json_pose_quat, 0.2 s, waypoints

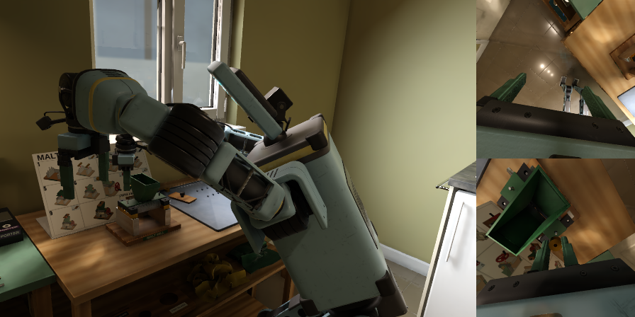R 628 -15 187, 0 0 -100, -47 88 0, 23. L 506 351 338, 0 0 -100, 0 -100 0, 110. Base. Camera 32 977 627, 20 -94 -28, -97 -23 7
{"right": {"position": [0.628, -0.015, 0.187], "rotation": [0.002, -0.240, 0.971, 0.001], "gripper": 0.023}, "left": {"position": [0.506, 0.351, 0.338], "rotation": [0.000, -1.000, 0.000, 0.000], "gripper": 0.110}, "base": [0.000, 0.000, 0.000]}

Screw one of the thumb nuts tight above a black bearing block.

{"right": {"position": [0.628, -0.015, 0.176], "rotation": [0.002, -0.239, 0.971, 0.000], "gripper": 0.021}}
